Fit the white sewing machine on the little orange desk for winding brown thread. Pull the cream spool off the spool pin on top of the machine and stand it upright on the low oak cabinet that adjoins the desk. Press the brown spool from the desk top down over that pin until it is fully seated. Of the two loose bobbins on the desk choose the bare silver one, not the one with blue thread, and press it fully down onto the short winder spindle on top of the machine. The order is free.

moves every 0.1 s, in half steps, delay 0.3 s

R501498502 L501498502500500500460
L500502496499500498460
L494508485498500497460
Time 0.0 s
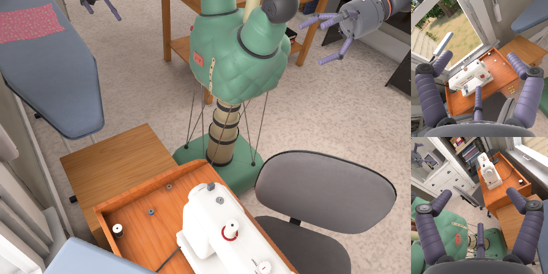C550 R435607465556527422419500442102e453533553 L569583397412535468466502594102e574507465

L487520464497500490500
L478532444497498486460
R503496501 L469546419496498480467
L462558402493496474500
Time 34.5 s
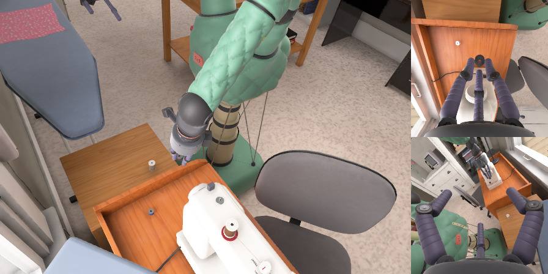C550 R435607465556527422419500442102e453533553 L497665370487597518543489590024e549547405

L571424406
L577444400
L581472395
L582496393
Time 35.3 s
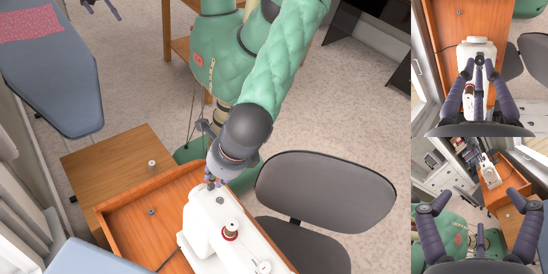C550 R435607465556527422419500442102e453533553 L520646339487597519543488589024e560547401

L520506475
hold
hold
hold
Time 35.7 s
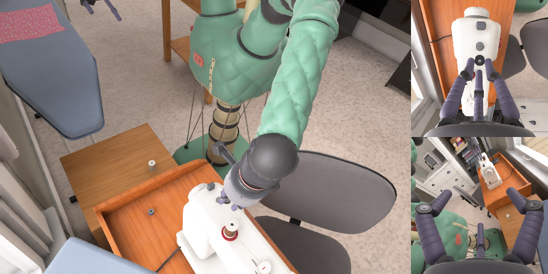C550 R435607465556527422419500442102e453533553 L528649328487597519543488589024e562557394

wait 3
L500496504
hold
hold
L495498512
L490500519
L483502530
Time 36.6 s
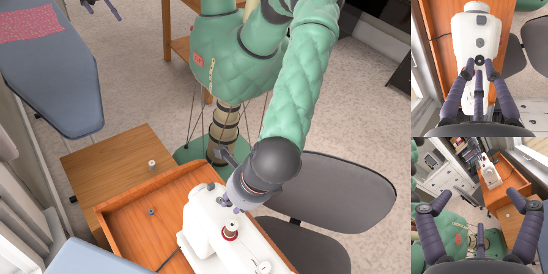C550 R435607465556527422419500442102e453533553 L529650327487597519543488590024e562558393

L479504537
L480508534
L485510527
hold
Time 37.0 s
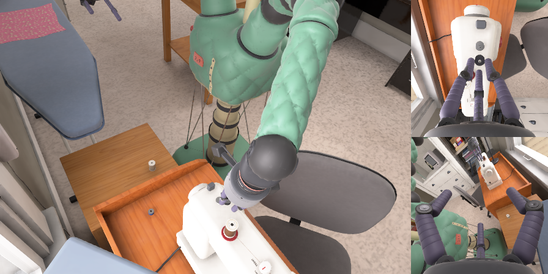C550 R435607465556527422419500442102e453533553 L527650329487597519543488590024e562557394

hold
L500498504
hold
hold
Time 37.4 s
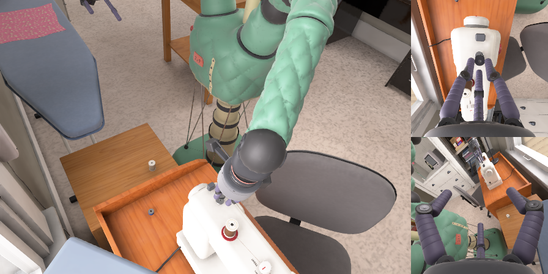C550 R435607465556527422419500442102e453533553 L524652333487597519543488590024e561555396

L499498503
L499504503
L499508503
L501510502498500501500
L501510502
L501512502
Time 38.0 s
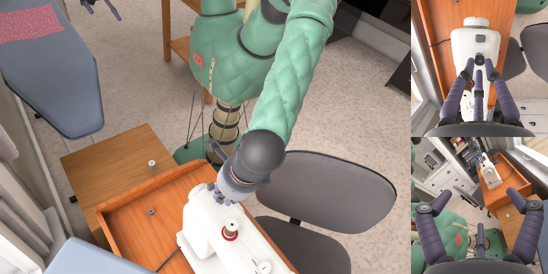C550 R435607465556527422419500442102e453533553 L524653333487597519543488590024e561555396

L502496503
hold
L499488503
hold
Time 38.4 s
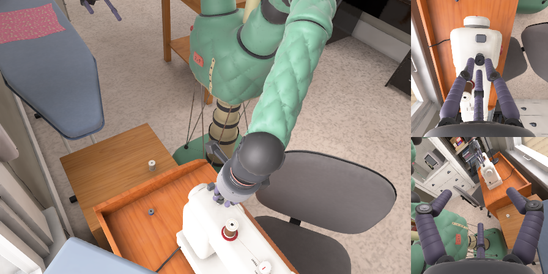C550 R435607465556527422419500442102e453533553 L524654333487597518543489590024e561556395

hold
hold
L500490504
L498484505
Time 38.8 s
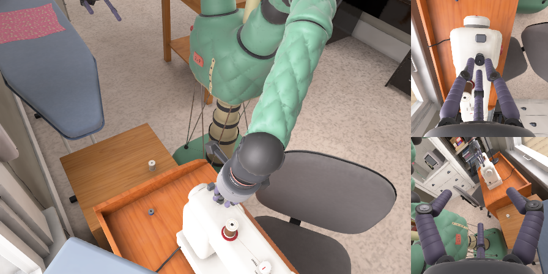C550 R435607465556527422419500442102e453533553 L524654333487597518543489590024e561555395

hold
L500488504
hold
hold
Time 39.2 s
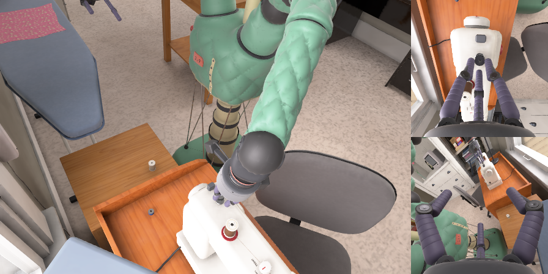C550 R435607465556527422419500442102e453533553 L524654333487597518543489590024e561555396

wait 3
L499500503
L499502503
L501504502
L501504502
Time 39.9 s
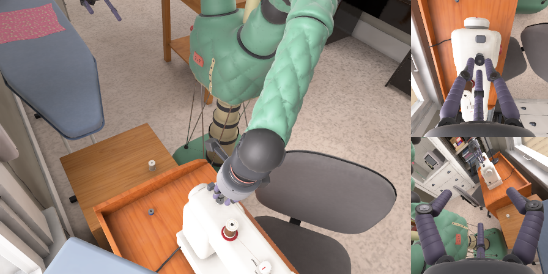C550 R435607465556527422419500442102e453533553 L524653333487597518543489590024e561554396

L501502502
L499504503
L499504503
L500506504
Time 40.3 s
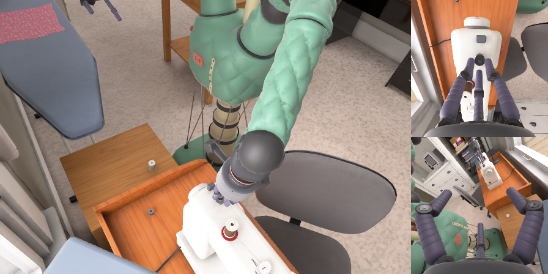C550 R435607465556527422419500442102e453533553 L524654333487597518543489590024e561555396

L500496504
hold
hold
hold
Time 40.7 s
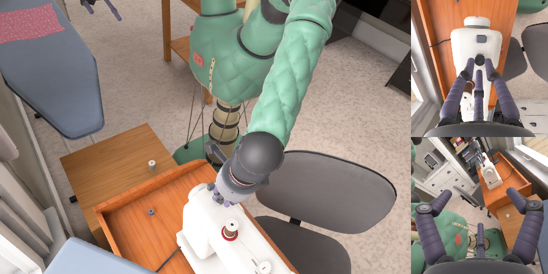C550 R435607465556527422419500442102e453533553 L524654333487597518543489590024e561556395

hold
hold
L501496502
hold
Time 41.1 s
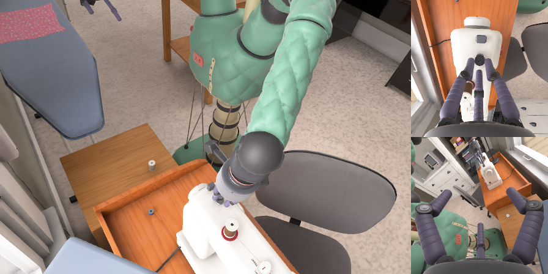C550 R435607465556527422419500442102e453533553 L524654333487597518543489590024e561555396

hold
L501492502
L502488503
L503486501
L503486501
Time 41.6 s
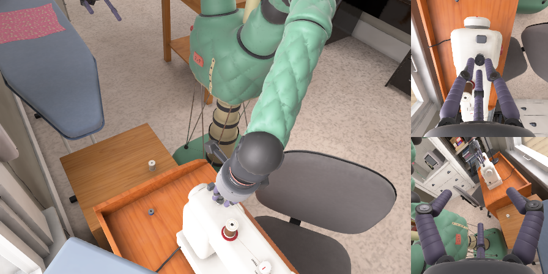C550 R435607465556527422419500442102e453533553 L524654333487597518543489590024e561555395

hold
L503494501
hold
hold
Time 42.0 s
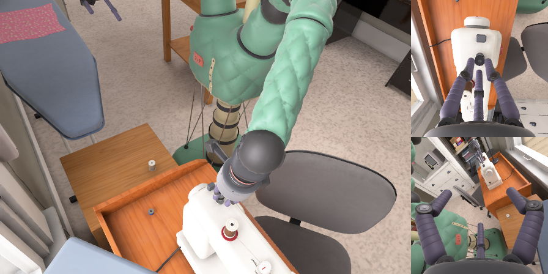C550 R435607465556527422419500442102e453533553 L524653333487597518543489590024e561555396

hold
hold
L499498503
L499500503
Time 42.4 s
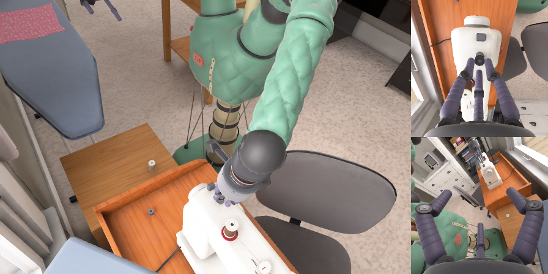C550 R435607465556527422419500442102e453533553 L524653333487597518543489590024e561555396

L499502503
L500504504
L500504504
L500504504
L502504503
L502504503
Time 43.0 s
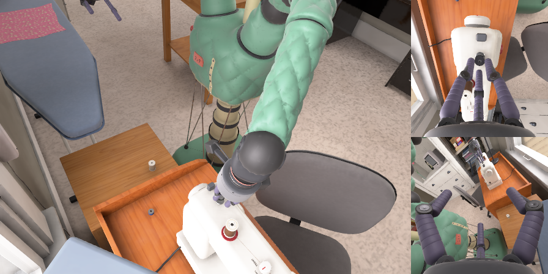C550 R435607465556527422419500442102e453533553 L524653333487597518543489590024e561555395

L502506503
L499508503
L499508503
L499510503
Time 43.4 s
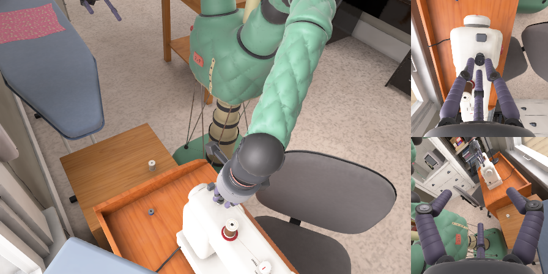C550 R435607465556527422419500442102e453533553 L524655333487597518543489590024e561556395

L502510503
L502510503
L502510503
L501496502
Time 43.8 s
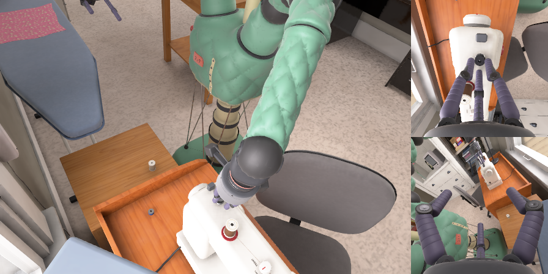C550 R435607465556527422419500442102e453533553 L524657333487597518543489590024e561557395

hold
hold
hold
L500496504
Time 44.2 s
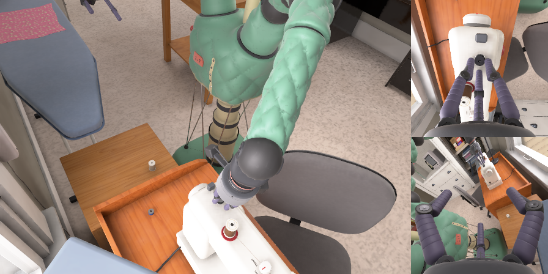C550 R435607465556527422419500442102e453533553 L524657333487597518543489590024e561558394

hold
L500496504500500500511
hold
hold
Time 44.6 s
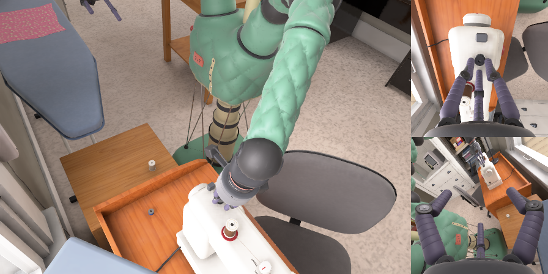C550 R435607465556527422419500442102e453533553 L524657333487597518543489590024e561557394

hold
hold
hold
L501492502
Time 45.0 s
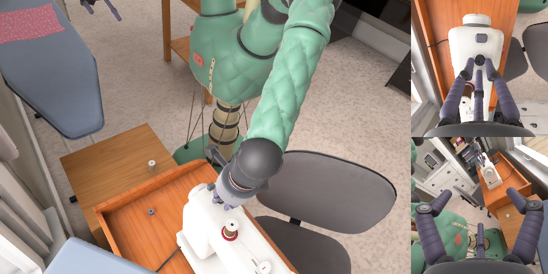C550 R435607465556527422419500442102e453533553 L524657333487597518543489590029e561557394

L501480502
L503466501
L504448500
L504434500
L506418494
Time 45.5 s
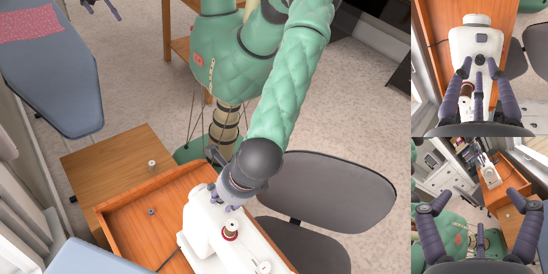C550 R435607465556527422419500442102e453533553 L524657333487597518543489590035e561557395

L509402491500500500537
L511384487
L513374486
L513376486
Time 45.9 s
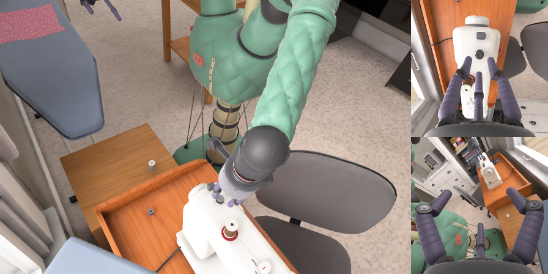C550 R435607465556527422419500442102e453533553 L525648332487597518543489590035e562553396

L512390489
L510416492
L507440496
L503464498
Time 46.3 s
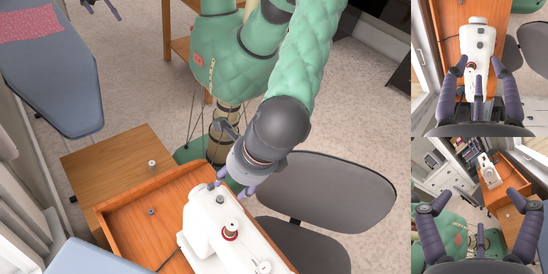C550 R435607465556527422419500442102e453533553 L527630329487597518543489590061e562548399

hold
hold
hold
L500496504
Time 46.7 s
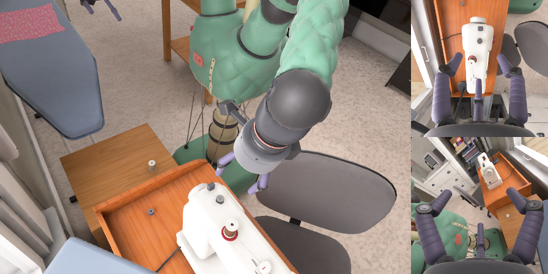C550 R435607465556527422419500442102e453533553 L528619328487597518543489590072e562547400

hold
hold
hold
hold
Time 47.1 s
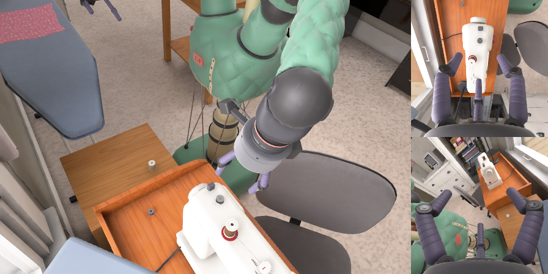C550 R435607465556527422419500442102e453533553 L528618327487597518543489590072e562547399

hold
hold
hold
hold
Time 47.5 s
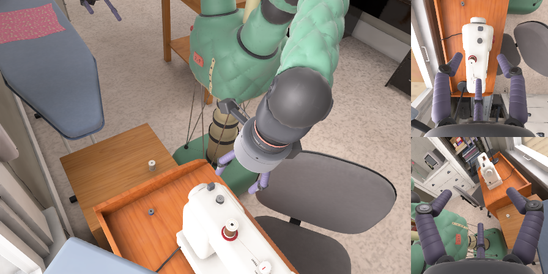C550 R435607465556527422419500442102e453533553 L528618328487597518543489590072e562547400

done
